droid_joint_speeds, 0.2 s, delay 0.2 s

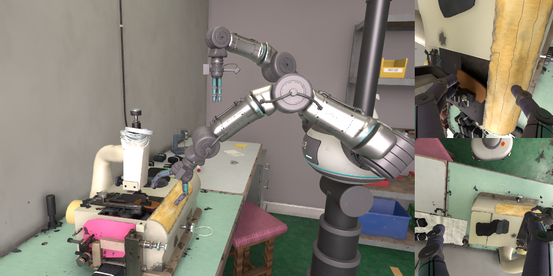R joints 145 -2 24 43 -12 -104 -72, 376 -107 393, 0 0 -100, 0 100 0, 83, tips 0 -50 96, 8 49 97, -8 49 97. L joints 127 -15 -1 75 32 -18 -26, 507 86 166, 56 -13 -82, -80 18 -58, 60, tips 0 36 97, 8 -34 97, -8 -36 96. Torso joints 284. Camera 425 767 466, -3 -97 -22, -100 2 2

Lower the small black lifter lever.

[0.01, 0.00, 0.00, 0.02, 0.00, 0.01, 0.00, 0.00, 0.000, 0.000, 0.000, 0.000, 0.000, 0.000, 0.000, 0.000, 0.000, 0.20, 0.04, 0.09, 0.26, 0.00, 0.08, -0.05, 0.18, 0.000, 0.030, -0.005, 0.000, -0.035, -0.005, 0.000, -0.032, -0.003, 0.000]
